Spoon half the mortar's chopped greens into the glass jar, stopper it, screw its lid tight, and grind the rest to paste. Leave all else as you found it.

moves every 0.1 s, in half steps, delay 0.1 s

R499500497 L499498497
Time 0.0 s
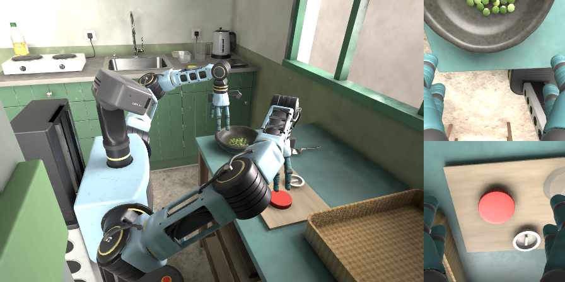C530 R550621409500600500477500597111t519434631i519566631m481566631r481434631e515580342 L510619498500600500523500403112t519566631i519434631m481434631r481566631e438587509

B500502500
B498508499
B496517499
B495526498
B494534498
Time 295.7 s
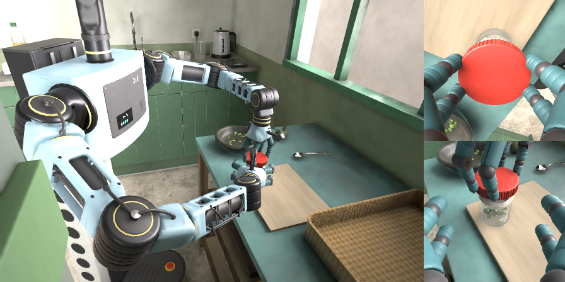C530 R536627417525532591596499474096t519444631i519556631m481556631r481444631e465591322 L543626439500600500427500432061t519538630i519461631m481460631r481540631e505572506

R513594555e506562581 Li501547483m501547483r501453483
R508566540 Li501547483m501547483r501453483
Li501547483m501547483r501453483
R499510506 Li501547483m501547483r501453483
Li502547483m502547483r502453483
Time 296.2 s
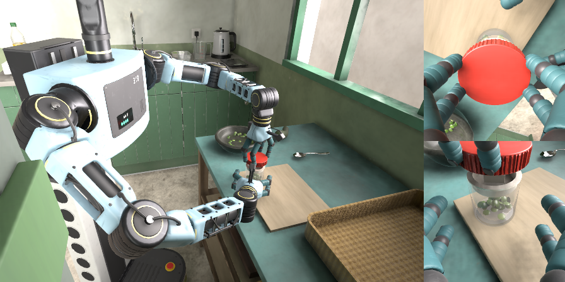C530 R539642426527531591596500472096t519444631i519556631m481556631r481444631e465599332 L543626440500600500427500432061t519538630i519461631m481460631r481540631e505572506

R498500499500502500500 Li502547483m502547483r502453483
Li502547483m502547483r502453483
Li502547483m502547483r502453483
R501502510 Li502547483m502547483r502453483
R506508525 Li502547483m502547483r502453483
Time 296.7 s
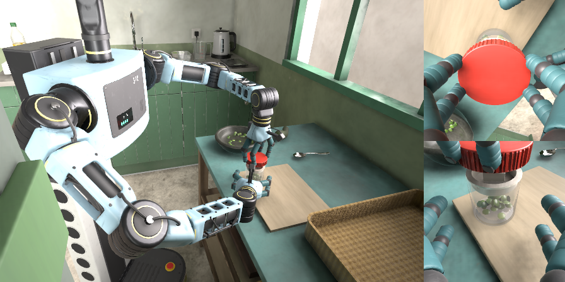C530 R539642426528531591596500471096t519444631i519556631m481556631r481444631e465599333 L543626439500600500427500432061t519538630i519461631m481460631r481540631e505572506

R511512540 Li502547483m502547483r502453483
R513514548 Li502547483m502547483r502453483
R512516550t500505500i500495500m500495500r500505500 Li502547483m502547483r502453483
R511516547 Li502547483m502547483r502453483
R509512536t500505500i500495500m500495500r500505500 Li502547483m502547483r502453483
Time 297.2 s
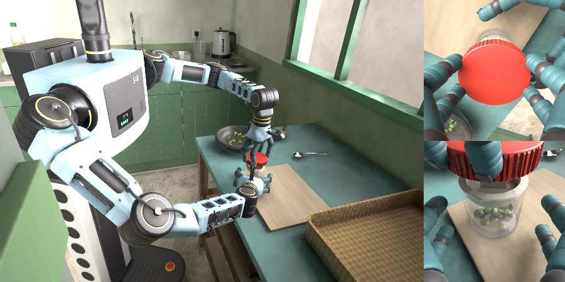C530 R541645435527531591596500471091t519447631i519554631m481554631r481446631e468601344 L543626440500600500427500432061t519538630i519461631m481460631r481540631e505572506

R504506521t500505500i500495500m500495500r500505500 Li502547483m502547483r502453483
Rt500505500i500495500m500495500r500505500 Li502547483m502547483r502453483
Rt500505500i500495500m500495500r500505500 Li502547483m502547483r502453483
R498498499t500505500i500495500m500495500r500505500 Li502547483m502547483r502453483
Rt500505500i500495500m500495500r500505500 Li502547483m502547483r502453483
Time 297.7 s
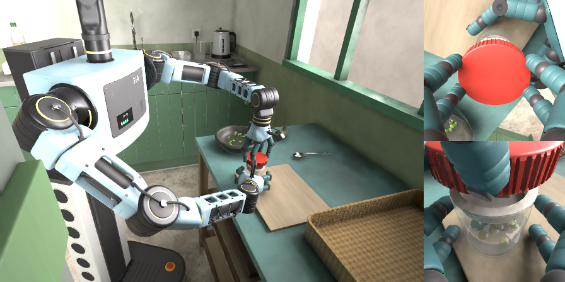C530 R542646438528531591596500471075t519455631i519546631m481546631r481454631e469602347 L543626439500600500427500432061t519538630i519461631m481460631r481540631e505572506

Rt500505500i500495500m500495500r500505500 Li502547483m502547483r502453483
Rt500505500i500495500m500495500r500505500 Li502547483m502547483r502453483
Rt500501500i500495500m500495500r500505500 Li502547483m502547483r502453483
Rt500499500i500495500m500495500r500505500 Li502547483m502547483r502453483
Rt500507500i500491500m500491500r500509500 Li502547483m502547483r502453483
Rt500521497i500472495m500472495r500529495 Li502547483m502547483r502453483
Rt500533492i500455486m500455486r500546485 Li502547483m502547483r502453483
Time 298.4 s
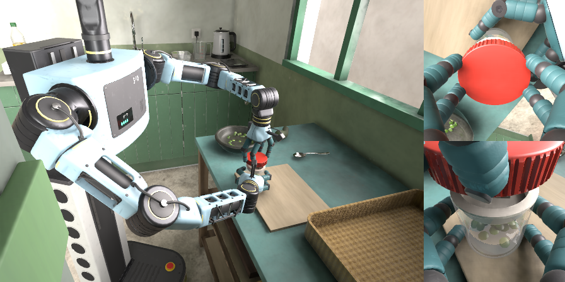C530 R543646439528531591596500471064t519460631i519540631m481540631r481459631e469601347 L543626440500600500427500432061t519538630i519461631m481460631r481540631e505572506

Rt500535490i500450481m500450481r500550481 Li502547483m502547483r502453483
R498498496t500533491 Li502547483m502547483r502453483
R496498495 Li502547483m502547483r502453483
Li502547483m502547483r502453483
Li502547483m502547483r502453483
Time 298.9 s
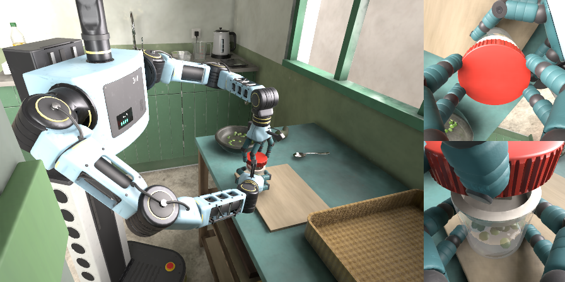C530 R542646438528531591596500471061t519462630i519540631m481540631r481462631e469601346 L543626440500600500427500432061t519538630i519461631m481460631r481540631e505572506

Li502547483m502547483r502453483
Li502547483m503547483r503453483
Li503547483m503547483r503453483
L498500499i503547483m503547483r503453483
L499504497i503547483m503547483r503453483
L498508496i503547483m503547483r503453483
L499510494i503547483m503547483r503453483
L499512494i503547483m503547483r503453483
